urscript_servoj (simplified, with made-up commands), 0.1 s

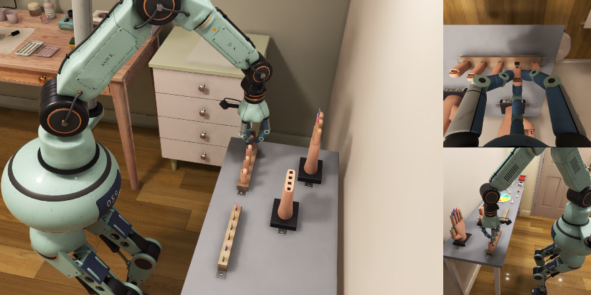R joints -30 30 100 -7 42 -28, 422 256 92, 0 0 -100, 46 89 0, 14, tips 0 -15 146, 14 9 147, -12 7 146. Torso joints 257. Base. Camera 588 -789 938, -19 74 -64, 97 25 1
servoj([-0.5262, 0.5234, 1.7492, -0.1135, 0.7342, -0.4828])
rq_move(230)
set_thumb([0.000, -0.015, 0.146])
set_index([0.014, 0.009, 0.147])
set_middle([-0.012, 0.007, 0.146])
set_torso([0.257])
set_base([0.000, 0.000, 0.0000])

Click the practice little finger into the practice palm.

servoj([-0.5120, 0.4630, 1.7303, -0.1020, 0.8119, -0.5111])
rq_move(255)
set_thumb([0.000, -0.009, 0.144])
set_index([0.007, 0.003, 0.143])
set_middle([-0.007, 0.005, 0.144])
